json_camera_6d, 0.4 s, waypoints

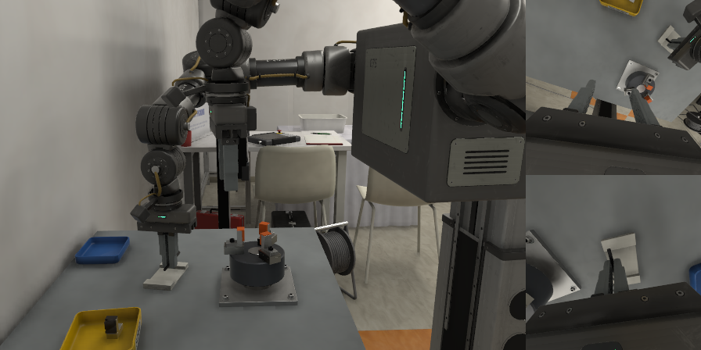R -194 180 948, 1 97 25, -99 -4 16, 4. L -56 4 736, 0 97 25, -19 -24 95, 60. Base. Camera 457, 0 -97 -25
{"right": {"position": [-0.194, 0.180, 0.948], "rotation": [-0.166, 0.247, -0.955, -0.986, -0.035, 0.162], "gripper": 0.004}, "left": {"position": [-0.056, 0.004, 0.736], "rotation": [-0.981, 0.052, -0.186, -0.193, -0.243, 0.951], "gripper": 0.060}, "base": [0.000, 0.000, 0.000]}

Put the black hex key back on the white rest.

{"right": {"position": [-0.194, 0.182, 0.950], "rotation": [-0.162, 0.243, -0.956, -0.987, -0.035, 0.158], "gripper": 0.000}, "left": {"position": [-0.056, 0.003, 0.737], "rotation": [-0.981, 0.053, -0.187, -0.195, -0.247, 0.949], "gripper": 0.060}, "base": [0.000, 0.000, 0.000]}
